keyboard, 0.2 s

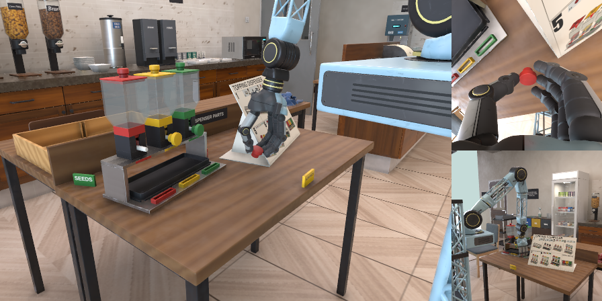R 97 317 953, -21 98 -1, 92 20 35, 32, tips 0 -26 176, 30 22 177, 0 29 178, -30 22 177. Base. Camera 409, 0 33 95, 100 1 0

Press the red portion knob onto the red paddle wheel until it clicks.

> a45 r1 s24 i7 q5 j5 x15
